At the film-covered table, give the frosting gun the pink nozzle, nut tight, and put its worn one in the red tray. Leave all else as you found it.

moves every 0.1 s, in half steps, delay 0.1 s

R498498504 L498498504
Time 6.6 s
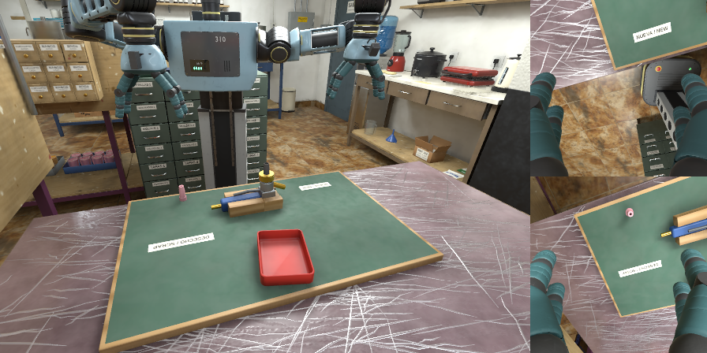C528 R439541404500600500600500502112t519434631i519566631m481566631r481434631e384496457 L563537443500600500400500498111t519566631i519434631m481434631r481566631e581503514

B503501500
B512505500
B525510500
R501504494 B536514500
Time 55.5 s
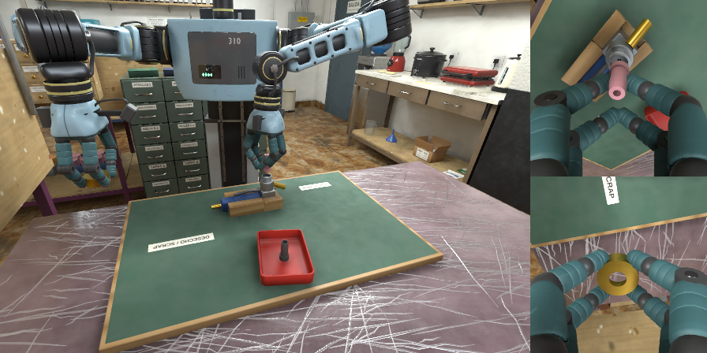C528 R427559359500600500514500401015t519484630i519515630m481514630r481485629e382505421 L501573405495600492587500451007t518511629i519488630m481496627r481505627e572494434

Ri504462473m504467480r503539471
Ri504462473m504467480r503539471
Ri504462473m504467480r503538471
Ri504462473m504467480r503538471
Ri504462473m504467480r503538471 L499500502t500471481m500536468r500464468
Ri504462473m504467480r503538471
Ri504462473m504467480r503539471
Ri504462473m504467480r503539471
Ri504462473m504467480r503539471
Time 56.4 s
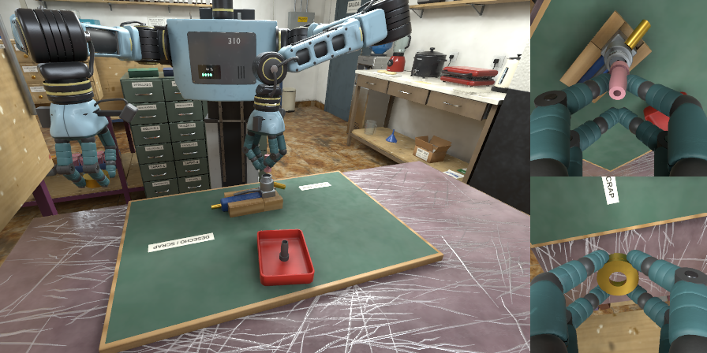C528 R427559359500600500514500401015t519484630i519515630m481514630r481485629e382505421 L501574405496600492587500451007t518511629i519488630m481496627r481505627e572494434

Ri504462473m504467480r503538471
Ri504462473m504467480r503538471
Ri504462473m504467480r503538471 L499502502502500501500
Ri504462473m504467480r503539471 L497506501506500501500
Ri504462473m504467480r503539471 L498510499508500502500
Ri504462473m504467480r503539471 L496512498508500502500
Ri504462473m504467480r503539471 L498512499506500501500
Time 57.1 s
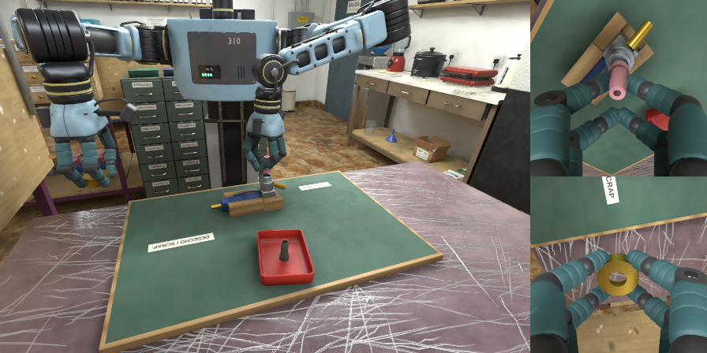C528 R427559359500600500514500401015t519484630i519515630m481514630r481485629e382505421 L501575404495600496587503452007t518511629i519488630m481496627r481505627e571495433

Ri504462473m504467480r504538471 L497510501
Ri504462473m504467480r504538471 L499508502502500501500
Ri504462473m504467480r504538471 L501508503
Ri504462473m504467480r504539471 L501508503
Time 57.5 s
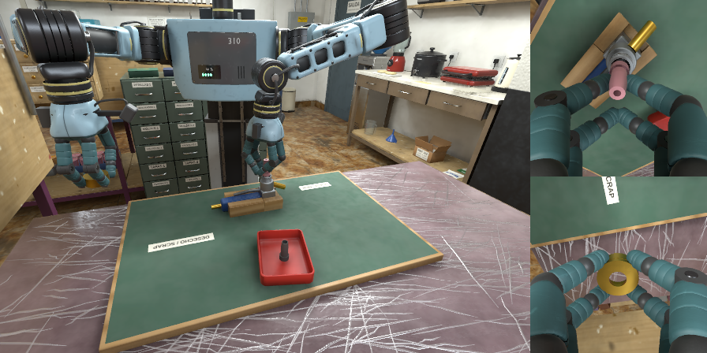C528 R427559359500600500514500401015t519484630i519515630m481514630r481485629e382505421 L500577404494600498587504452007t518511629i519488630m481496627r481505627e571496432

Ri504462473m504467480r504539471 L501508503
Ri504462473m504467480r504539471
Ri504462473m504467480r504539471
Ri504462473m504467480r504538471 Lt501471482i500545459
Ri504462473m504467480r504538471
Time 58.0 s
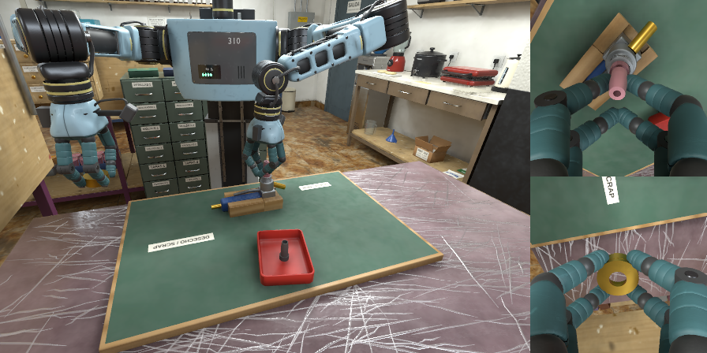C528 R427559359500600500514500401015t519484630i519515630m481514630r481485629e382505421 L500578404494600498587504452007t518511629i519488630m481496627r481505627e571497432

Ri504462473m504467480r504538471
Ri504462473m504467480r504539471 L501502503
Ri504462473m504467480r504539471 L501506503
Ri504462473m504467480r504539471 L501510503
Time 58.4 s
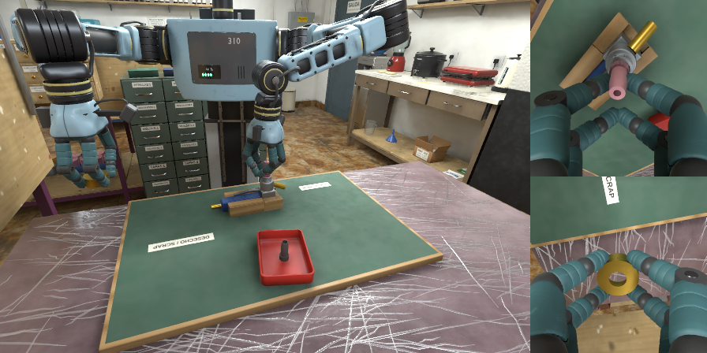C528 R427559359500600500514500401015t519484630i519515630m481514630r481485629e382505421 L500578404494600498587504452007t519511629i519488630m481496627r481505627e571497432

Ri504462473m504467480r504539471 L501512503
Ri504462473m504467480r504539471 L501514503
Ri504462473m504467480r504538471 L501518503
Ri504462473m504467480r504538471 L500520504
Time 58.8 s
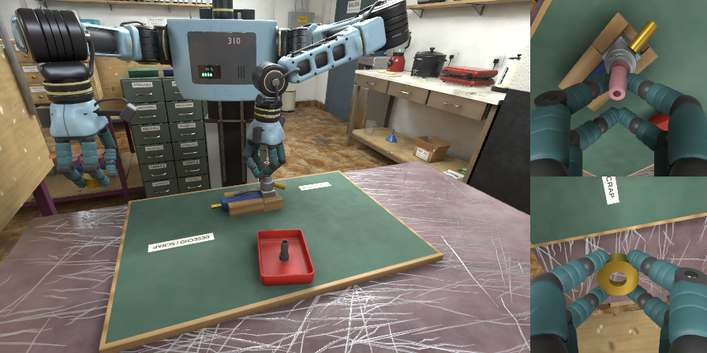C528 R427559359500600500514500401015t519484630i519515630m481514630r481485629e382505421 L501579404494600498587504452007t519511629i519488630m481496627r481505627e571498432

Ri504462473m504467480r504538471 L500518504
Ri504462473m504467480r504539471 L501520503t499469480i500544462m500536467r500464467
Ri504462473m504467480r504539471 L499522502t499468479i500544461m500537466r500463466
Ri504462473m504467480r504539471 L499520502t499468478i500545459m500538464r500462464
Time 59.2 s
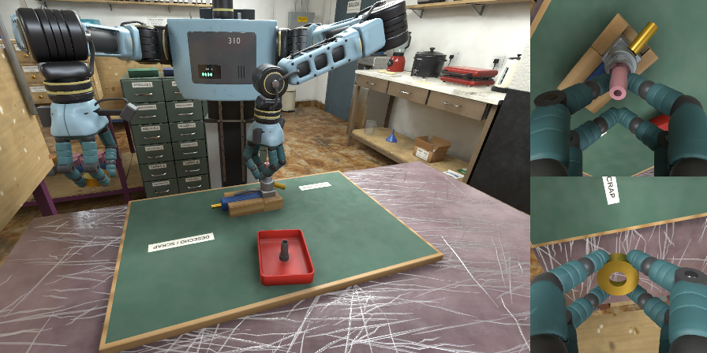C528 R427559359500600500514500401015t519484630i519515630m481514630r481485629e382505421 L501580404494600498587504452006t519512629i519489629m481496627r481505627e570498432

Ri504462473m504467480r504539471 Li500542461
Ri504462473m504467480r504539471 Lt501478486i500534470m500535469r500465469
Ri504462473m504467480r504539471 Lt501480488i500532474m500533473r500467473
Ri504462473m504467480r504539471 Lt501505503i500500501m500501501r500499501
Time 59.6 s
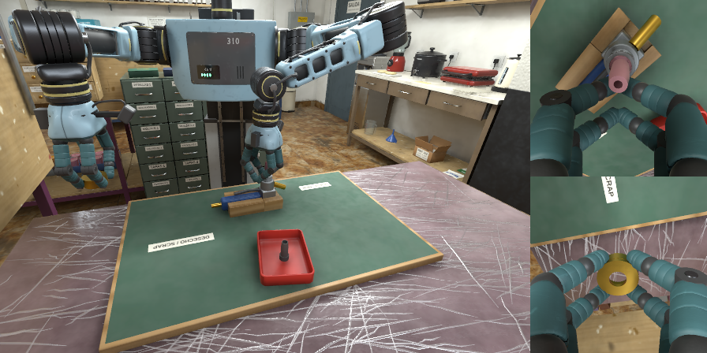C528 R426559359500600500514500401015t519484630i519515630m481514630r481485629e382505421 L500581403494600498587504451000t518505626i519496627m481496627r481505627e570498431

Ri504462473m504467480r504538471 Lt501494498i500515493m500516492r500484492
Ri504462473m504467480r504538471 L505508507t501496499i500512494m500513493r500487493
Ri504462473m504467480r504539471 L503502504t501506502i500499500m500500499r500500499
Ri504462472m504467480r504539470 L501496503t501519504i500482503m500483502r500517502
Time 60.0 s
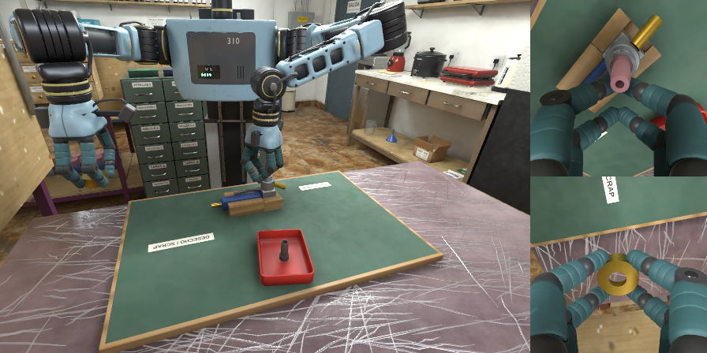C528 R426559359500600500514500401015t519484630i519515630m481514630r481485629e382505421 L500581403494600498587504451000t518506627i519495627m481495628r481506628e570498431

Ri504462472m504467480r504539470 L500490500t501523505i500476504m500477503r500523503
Ri504462472m504467480r504539470 L498484499t501522504
Ri504462472m504467480r504539470 L498480499t500512501i500488501
Ri504462472m504467480r504539470 L498478499t500503500
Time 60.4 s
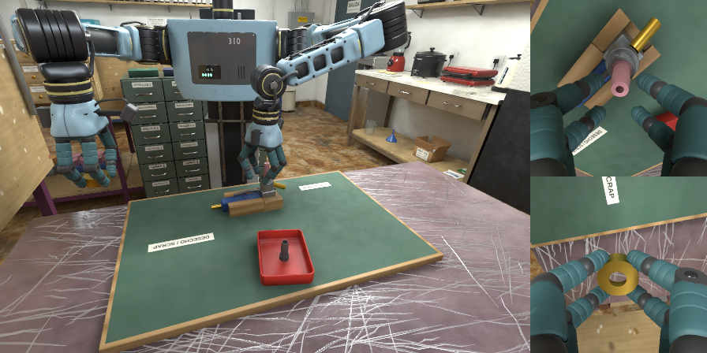C528 R427559359499600500514500401015t519484630i519515630m481514630r481485629e382505421 L500579403494600498587504452039t519529632i519474631m481474631r481526631e570498431

Ri504462472m504467480r504539470 L499480502t500499500
Ri504462472m504467480r504539470 L501484503t500498500
Ri504462472m504467480r504539470 L503488506498500499500e498486504
Ri504462472m504467480r504539470 L507492508495500497500e500486504
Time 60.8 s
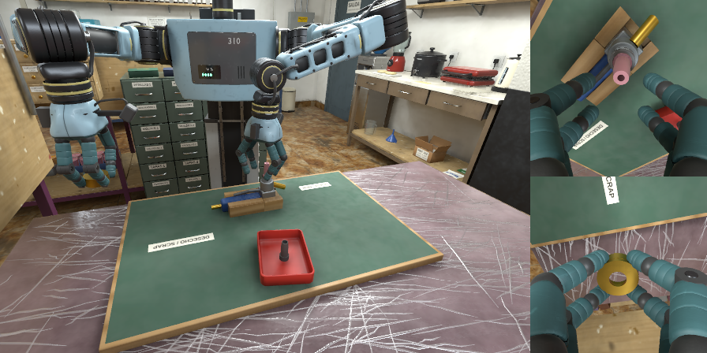C528 R427559359500600500514500401015t519484630i519515630m481514630r481485629e382505421 L499576403494600498587504452042t519530632i519471631m481472631r481529631e570496432

Ri504462472m504467480r504539470 L506492510494500499500
Ri504462472m504467480r504539470 L506492510494500499500
Ri504462472m504467480r504539470 L507492508494500499500
Ri504462472m504467480r504539470 L505496507
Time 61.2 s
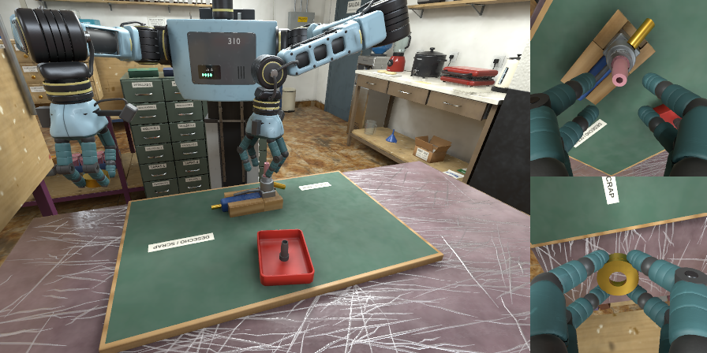C528 R427559359500600500514500401015t519484630i519515630m481514630r481485629e382505421 L500575404495600494587502452042t519529631i519471631m481472631r481529631e571494433

Ri504462472m504467480r504539470
Ri504462472m504467480r504539470 L500498504498500499500
Ri504462472m504467480r504539470
Ri504462472m504467480r504539470
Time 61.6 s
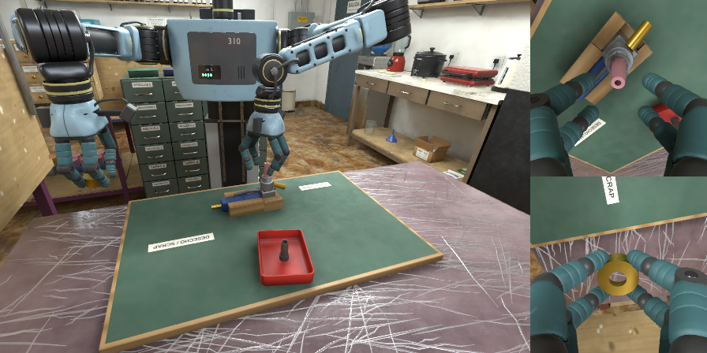C528 R427559359500600500514500401015t519484630i519515630m481514630r481485629e382505421 L501574405495600493587500451042t519529631i519471631m481472631r481529631e571494434

Ri504462472m504467480r504539470 L501500503
Ri504462472m504467480r504539470 L501504503t500487500i500512500m500512500r500488500
Ri504462472m504467480r504539470 L501512503
Ri504462472m504467480r504539470 L499518502t500487500i500512500m500513500r500487500
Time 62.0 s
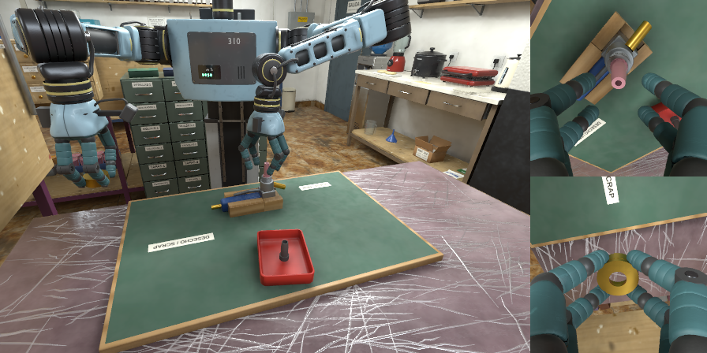C528 R427559359500600500514500401015t519484630i519515630m481514630r481485629e382505421 L501574405496600492587500451031t519523632i519476631m481476631r481524631e571494434

Ri504462472m504467480r504539470 L499520502i500505500m500506500r500494500
Ri504462472m504467480r504539470 L499516502t500495500i500505500m500506500r500494500
Ri504462472m504467480r504539470 Lt500498499i500501499m500502499r500498499
Ri504462472m504467480r504539470 Lt500491496i500512495m500512495r500488495
